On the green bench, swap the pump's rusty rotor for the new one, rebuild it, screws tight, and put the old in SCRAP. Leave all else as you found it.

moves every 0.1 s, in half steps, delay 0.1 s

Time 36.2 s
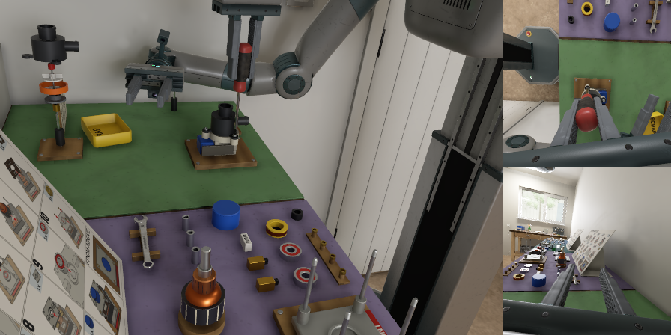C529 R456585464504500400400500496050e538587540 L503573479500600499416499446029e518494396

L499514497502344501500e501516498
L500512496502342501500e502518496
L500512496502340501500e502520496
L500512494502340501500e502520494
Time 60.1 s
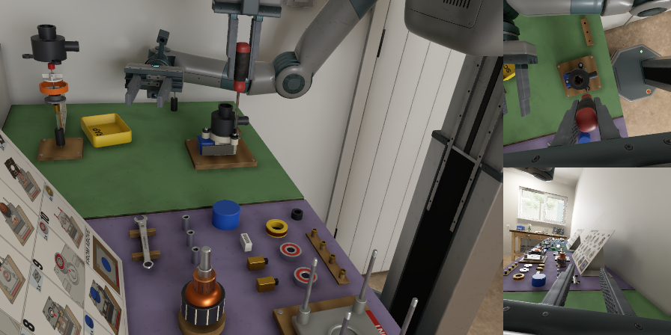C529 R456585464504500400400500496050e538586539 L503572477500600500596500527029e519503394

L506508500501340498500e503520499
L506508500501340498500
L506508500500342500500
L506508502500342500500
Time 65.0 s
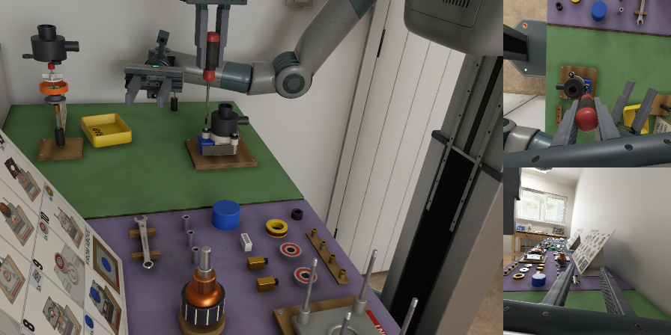C529 R456585464504500400400500496050e538586540 L486570484500600500413500450029e517497405

hold
L505504498
L505510498500502500500
L505516498
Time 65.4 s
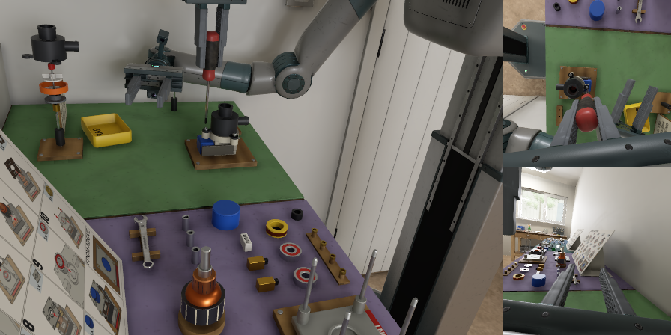C529 R456585464504500400400500496050e538587540 L486570484500600500413500451029e517497405

L503518497
L503518497
L503516497502492501500
L503512497500452500500
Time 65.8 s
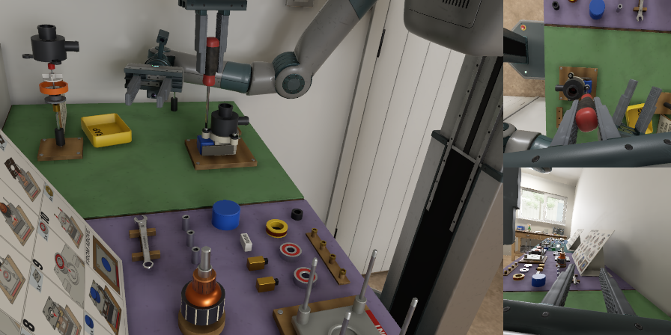C529 R456585464504500400400500496050e538587540 L487573484500600500412500452029e518499405

L502512496500406500500
L502512496500368500500e500516504
L500512496500350500500e501516503
L502510496500344500500e502516501
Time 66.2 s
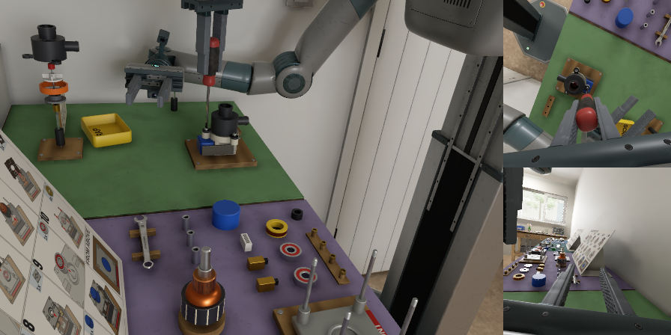C529 R456585464504500400400500496050e538586540 L486573483500600500443500418029e518500405

L502510494500342500500e502514496
L502512494500340500500e502514496
L503512493500340500500
L504508495500340500500
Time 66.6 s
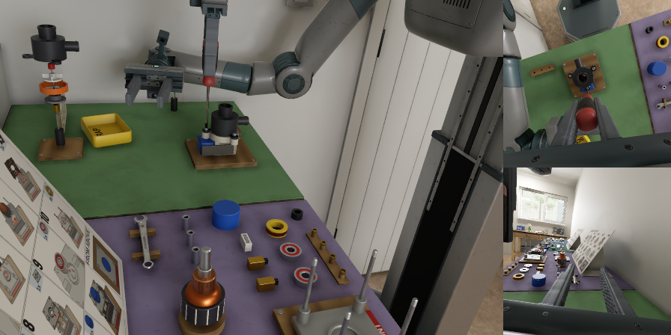C529 R456585464504500400400500496050e538587540 L486573483500600500524500403029e518501404

L507508494500340500500
L506508496500340500500
L506508496500340500500
L506508496501340498500e501518503
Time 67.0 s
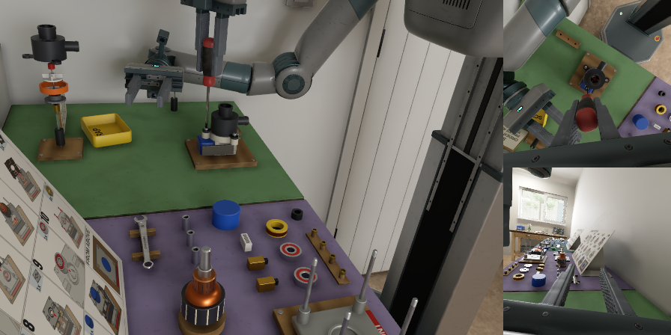C529 R456585464504500400400500496050e538587540 L486573483499600500589501454029e518503404

L506508496501340498500
L507508499501340498500
L507508499501340498500
L507508499501342498500
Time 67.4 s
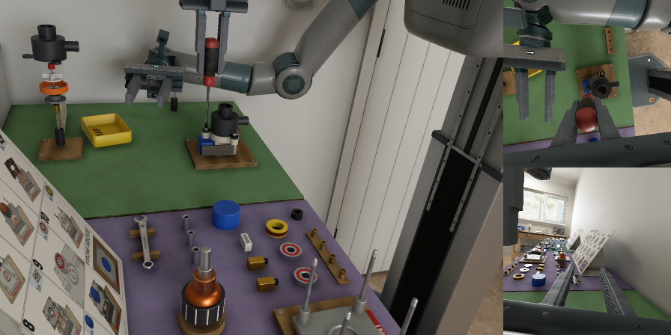C529 R456585464504500400400500496050e538587540 L487573483499600500593501537029e518506404

L506508500501342498500
L506508500501342498500e503526508
L506508502501340498500e504524506
L506508502501340498500e504524506
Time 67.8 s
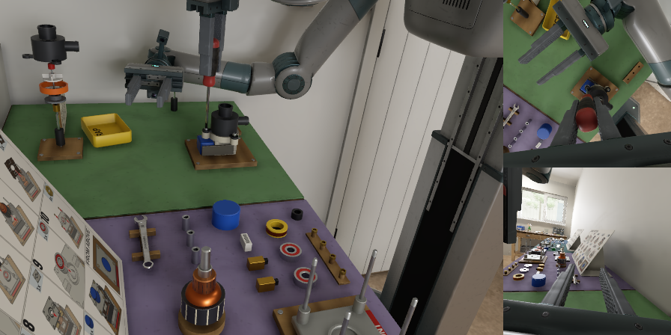C529 R456585464504500400400500496050e538587540 L487573483500600500534501594029e519509404

L504508502500340500500e506526502
L504508502502340501500
L504508502502340501500
L502508501502340501500
